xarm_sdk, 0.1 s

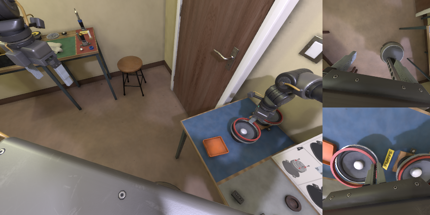R 612 -351 884, 0 0 -100, 91 -41 0, 5. L 349 460 1208, 0 0 -100, 0 -100 0, 110. Camera 122 21 1509, 56 16 -81, 27 -96 0
right.set_servo_cartesian([611.8, -350.9, 884.0, -179.9, 0.1, 65.7])
right.set_gripper_position(41)
left.set_servo_cartesian([349.4, 460.3, 1207.8, 180.0, 0.0, 0.1])
left.set_gripper_position(850)

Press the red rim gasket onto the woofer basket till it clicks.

right.set_servo_cartesian([614.0, -351.3, 878.8, -180.2, 0.0, 65.7])
right.set_gripper_position(1)
left.set_servo_cartesian([348.5, 459.5, 1208.4, 180.0, 0.0, 0.1])
